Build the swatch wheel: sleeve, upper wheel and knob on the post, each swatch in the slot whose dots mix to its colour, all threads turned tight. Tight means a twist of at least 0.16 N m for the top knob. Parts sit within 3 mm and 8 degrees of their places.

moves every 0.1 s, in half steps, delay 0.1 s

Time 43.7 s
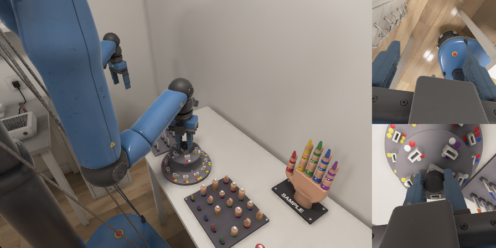C536 R496634406500600500405500531029e456584337 L410623520500600500577500436093e390580445

R500500500
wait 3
R500500500500500500510
hold
hold
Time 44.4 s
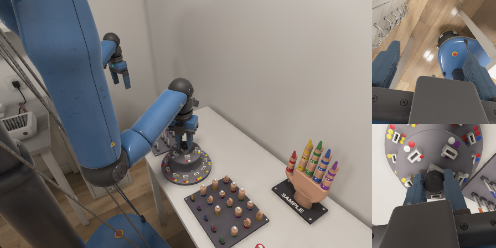C536 R496634406500600500405500531029e456584337 L410623521500600500577500436093e390580445

hold
hold
hold
R500500500500498500500
R500500500500476500500
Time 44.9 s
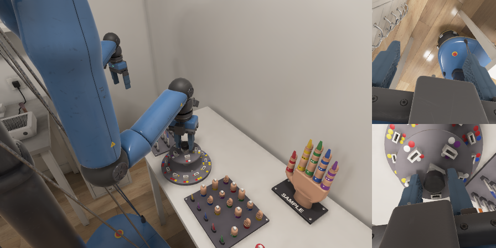C536 R496634406500600500405500531039e456584337 L410623521500600500577500436093e390580445

R500502500500448500500
R500502500500418500500
R500500500500396500500
R499498498500386500500
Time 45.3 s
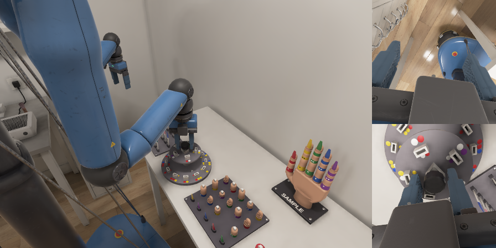C536 R496635406500600500401500484039e456584337 L410623521500600500577500436093e390580445

R499498498500384500500
R500498500500384500500
R500498500500384500500
R500500500500384500500
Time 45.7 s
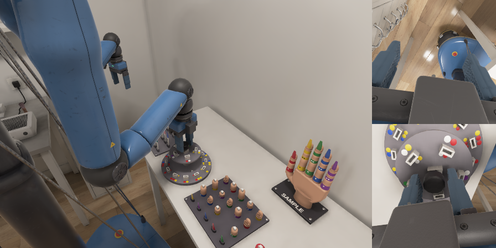C536 R496634406500600500441500419039e456584337 L410623521500600500577500436093e390580445

R500500500500384500500
R500500500500384500500
R500500500500384500500
R500500500498384501500
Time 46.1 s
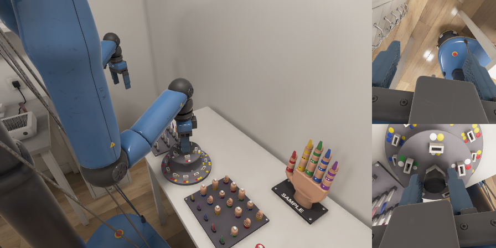C536 R496634406500600500535500406039e456584337 L410623521500600500577500436093e390580445

R500498500498384501500
R500498500500384500500
R500500500500384500500
R499500498500384500500
